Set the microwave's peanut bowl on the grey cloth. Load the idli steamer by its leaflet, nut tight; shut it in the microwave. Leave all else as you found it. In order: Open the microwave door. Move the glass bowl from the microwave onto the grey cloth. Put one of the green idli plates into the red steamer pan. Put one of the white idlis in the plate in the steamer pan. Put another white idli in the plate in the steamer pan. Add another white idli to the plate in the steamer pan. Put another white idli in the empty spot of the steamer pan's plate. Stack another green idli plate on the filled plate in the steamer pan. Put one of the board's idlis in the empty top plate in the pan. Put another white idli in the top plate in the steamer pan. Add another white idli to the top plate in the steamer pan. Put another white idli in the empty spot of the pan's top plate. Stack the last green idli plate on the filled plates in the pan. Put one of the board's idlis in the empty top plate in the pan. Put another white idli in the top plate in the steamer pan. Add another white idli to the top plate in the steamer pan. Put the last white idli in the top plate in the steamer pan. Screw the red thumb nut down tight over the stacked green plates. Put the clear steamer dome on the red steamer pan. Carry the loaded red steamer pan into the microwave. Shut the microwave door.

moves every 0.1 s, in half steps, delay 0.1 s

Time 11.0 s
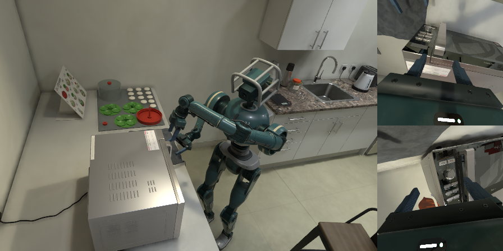C536 R501759541424513436565500424110e556746650 L502704504474596492528500404064e581665473

Re403456504
Re408456495
R500502500502500499500e414458488
Re423460483
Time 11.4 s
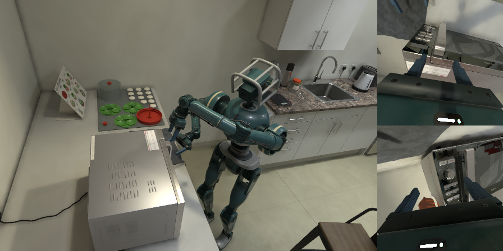C536 R501759541424513436565500424110e541739650 L502704504474596492528500404064e581665473

Re430462480
Re440466478
Re449470479
Re455474479
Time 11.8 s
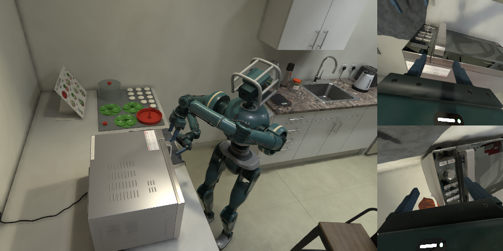C536 R501759541424514436565500424110e526731646 L502704504474596492528500404064e581665473

Re462478480
R500500500e470480484
hold
hold
